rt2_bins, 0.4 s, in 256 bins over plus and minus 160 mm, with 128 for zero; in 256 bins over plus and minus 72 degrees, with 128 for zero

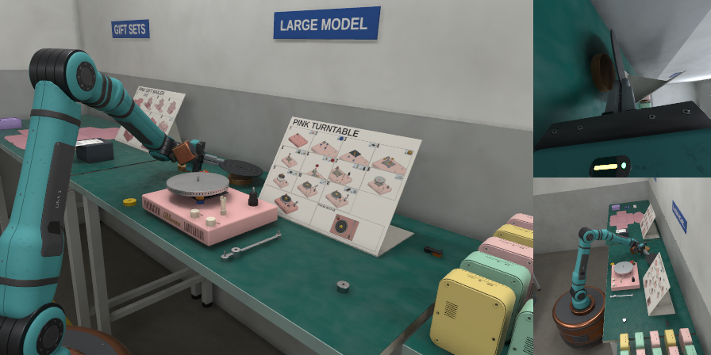R 444 644 66, 97 -17 -18, 18 -3 98, 2. Base. Camera 579 -756 460, 2 95 -30, 100 -1 3

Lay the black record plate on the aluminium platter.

0 121 114 165 127 117 126 254 128 128 128
